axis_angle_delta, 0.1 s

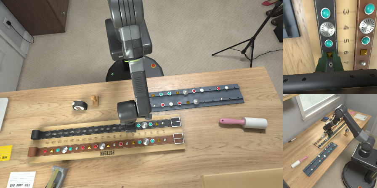R 609 -86 39, 0 0 -100, 99 -12 0, 14. Base. Camera 870 -47 928, -43 5 -90, 21 98 -5

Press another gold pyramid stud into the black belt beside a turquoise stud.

position: 0.0 0.0 -0.1; rotation: 0.73 0.66 -0.20 0.1; gripper: 3.2
base: 0.0 0.0 0.0
